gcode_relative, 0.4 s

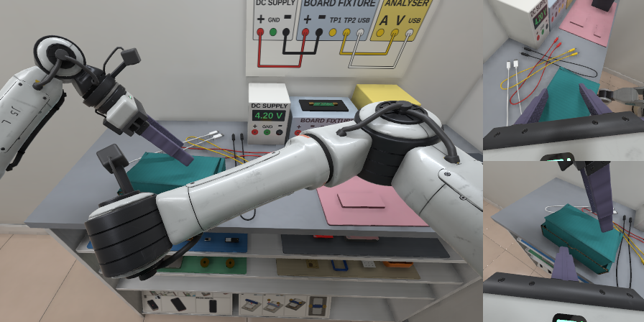R 439 151 913, 66 24 -71, 34 -94 0, 0. L 559 109 960, 7 -59 -81, -89 -40 21, 80. Base. Camera 154 -5 1278, 75 -5 -66, -7 -100 0

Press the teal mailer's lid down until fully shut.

T1 G91 G1 X-0.2 Y-0.5 Z0.2
T2 G91 G1 X29.5 Y-22.5 Z-13.5 A-7.6 B6.0 C9.1 S100.0
